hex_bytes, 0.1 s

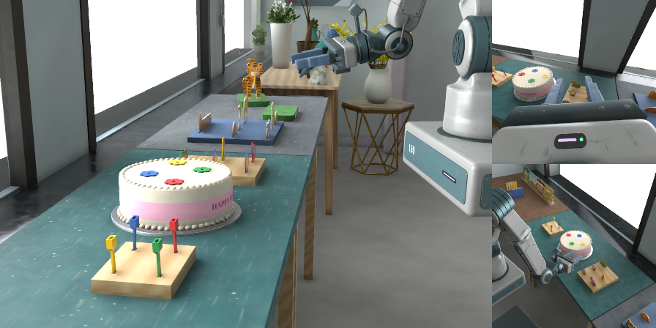R 119 155 1481, -98 19 -10, -13 -14 98, 42. Camera 429, 0 26 97, 100 0 0

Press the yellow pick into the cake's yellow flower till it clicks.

82279691B7E77AB8219D6
